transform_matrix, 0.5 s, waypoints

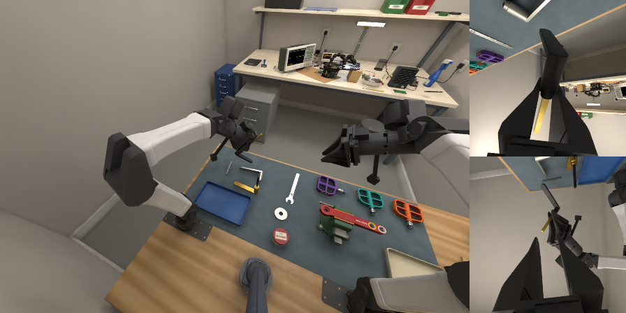R 356 -97 260, 10 85 -51, -99 4 -12, 26. L 376 185 173, 58 -46 -68, 72 67 16, 18. Camera -87 32 643, 62 27 -73, 40 -92 0
right matrix: 0.080 -0.992 0.095 0.356 -0.519 0.040 0.854 -0.097 -0.851 -0.118 -0.511 0.260; gripper: 0.026
left matrix: -0.379 0.724 0.575 0.376 0.587 0.669 -0.456 0.185 -0.715 0.165 -0.679 0.173; gripper: 0.018

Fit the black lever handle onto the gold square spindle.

right matrix: 0.080 -0.992 0.093 0.355 -0.518 0.038 0.855 -0.097 -0.852 -0.117 -0.511 0.259
left matrix: -0.591 0.225 0.775 0.368 0.227 0.968 -0.108 0.260 -0.774 0.112 -0.623 0.154; gripper: 0.008
